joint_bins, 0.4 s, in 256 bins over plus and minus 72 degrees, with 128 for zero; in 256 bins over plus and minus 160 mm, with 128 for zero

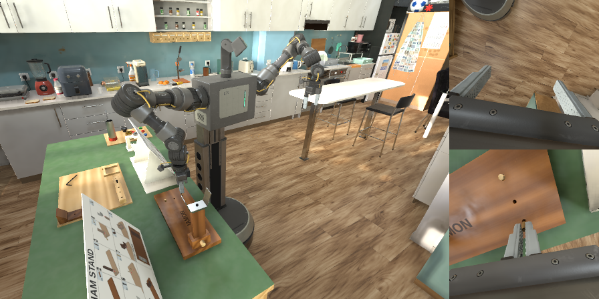R joints -45 114 3 134 -45 -15 68, 288 -460 922, 0 0 -100, -95 32 0, 7. L joints -4 129 12 129 -67 33 142, 344 454 1190, 0 0 -100, 0 100 0, 110. Torso joints 795. Base. Camera 1117 -860 1638, -68 55 -48, 62 78 1

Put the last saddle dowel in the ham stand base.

122 128 130 126 130 126 127 0 128 128 128 128 128 128 128 255 128 128 128 128
